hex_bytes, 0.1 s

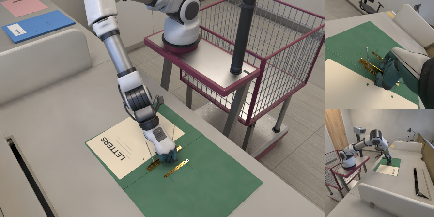R -2 804 610, 0 100 0, 64 0 -77, 7, tips 18 31 107, 18 61 109, 7 45 64, -10 41 58. Camera 1555, -1 68 73, 100 1 0

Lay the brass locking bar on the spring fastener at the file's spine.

800800800800800800D4A7FF7E38017FE8367F38007F381B8007F381A
